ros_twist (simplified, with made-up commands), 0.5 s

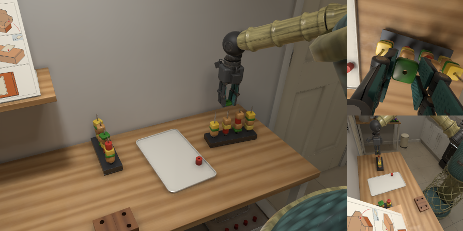R 823 -454 198, 0 1 -100, -23 -97 -1, 32. Base. Camera 30 260 814, 72 -42 -55, -50 -86 1

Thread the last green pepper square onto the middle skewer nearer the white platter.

twist: {linear: {x: 0.002, y: -0.011, z: -0.004}, angular: {x: 0.00, y: 0.00, z: 0.00}}
gripper: {position: 0.031}
cmd_vel: {linear: {x: 0.000, y: 0.000}, angular: {z: 0.000}}
